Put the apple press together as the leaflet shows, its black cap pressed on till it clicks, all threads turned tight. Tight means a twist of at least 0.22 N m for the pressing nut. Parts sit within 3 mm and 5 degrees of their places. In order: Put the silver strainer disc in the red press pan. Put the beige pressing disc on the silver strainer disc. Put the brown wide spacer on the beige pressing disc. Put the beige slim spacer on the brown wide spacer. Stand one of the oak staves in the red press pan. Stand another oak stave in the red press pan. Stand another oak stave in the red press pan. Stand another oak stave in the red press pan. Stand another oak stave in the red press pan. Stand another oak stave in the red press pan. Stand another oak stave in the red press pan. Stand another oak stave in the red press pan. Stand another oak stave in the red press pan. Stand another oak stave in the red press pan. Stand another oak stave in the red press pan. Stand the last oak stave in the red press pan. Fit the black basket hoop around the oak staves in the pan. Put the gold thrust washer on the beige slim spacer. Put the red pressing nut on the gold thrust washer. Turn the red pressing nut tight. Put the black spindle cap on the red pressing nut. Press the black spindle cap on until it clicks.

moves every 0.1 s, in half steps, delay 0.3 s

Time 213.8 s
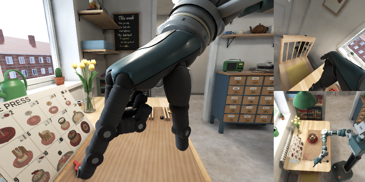C514 R497524280491599488410487458071t515488623i515605624m506543574r490540566l479539560e533481379

R464462486487514496500e514544466
R463466494487516492500e516544466
R463472504488518488500e520546465
R464482512486520486500e524548464
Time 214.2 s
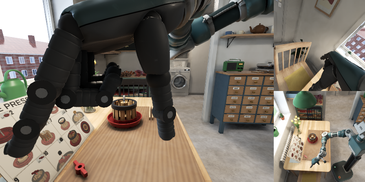C514 R490516275492598480407485466071t515488623i515605624m506543574r490540566l479539560e535488373

R466494523485520481500e528550464
R468506533486522477500e532550465
R473522542486522473500e536550464
R477538551487522471500e541550462
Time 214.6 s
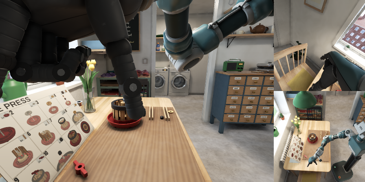C514 R482511276498596471402492481071t515488623i515605624m506543574r490540566l479539560e539498366

R487552557485520467500e545548463
R498566562484520463500e547546463
R509580566484520461500e550544466
R519590570484520461500e552540468
